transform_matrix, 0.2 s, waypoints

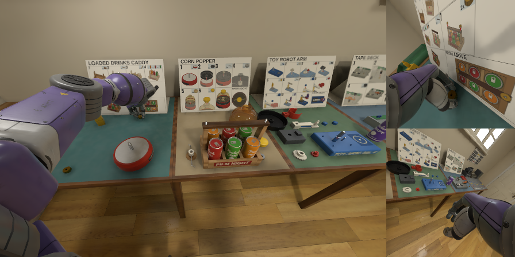R 408 -400 268, 0 0 -100, 94 -34 0, 22, tips 15 28 125, 23 65 125, 6 65 125, -10 40 66. L 541 596 16, 0 0 -100, 17 -99 0, 20, tips 15 -28 125, 24 -63 126, 6 -64 126, -10 -40 66. Base. Head 29 44. Camera 174 40 482, 63 35 -69, 49 -87 0
right matrix: 0.342 0.940 -0.001 0.408 0.940 -0.342 -0.003 -0.400 -0.003 0.000 -1.000 0.268; gripper: 0.022; thumb: 0.015 0.028 0.125; index: 0.023 0.065 0.125; middle: 0.006 0.065 0.125; ring: -0.010 0.040 0.066
left matrix: 0.986 0.169 -0.001 0.541 0.169 -0.986 0.003 0.596 0.000 -0.003 -1.000 0.016; gripper: 0.020; thumb: 0.015 -0.028 0.125; index: 0.024 -0.063 0.126; middle: 0.006 -0.064 0.126; ring: -0.010 -0.040 0.066
base: 0.000 0.000 0.000
head: 0.507 0.766

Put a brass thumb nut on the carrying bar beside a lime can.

right index: 0.023 0.066 0.126
left gripper: 0.005; thumb: 0.015 -0.029 0.124; index: 0.024 -0.059 0.125; middle: 0.006 -0.062 0.125
